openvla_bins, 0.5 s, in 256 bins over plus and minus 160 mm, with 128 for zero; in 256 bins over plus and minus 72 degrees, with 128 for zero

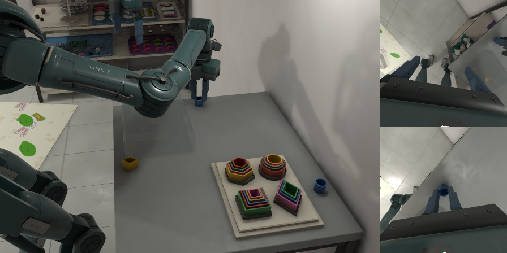R 28 -93 1125, 0 82 57, 92 23 -32, 23. L -189 -282 1128, 0 81 58, 65 44 -62, 110. Base. Camera 612, 0 -81 -58

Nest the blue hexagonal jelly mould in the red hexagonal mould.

135 119 93 128 132 131 46 128 128 128 128 128 128 255 128 128 128
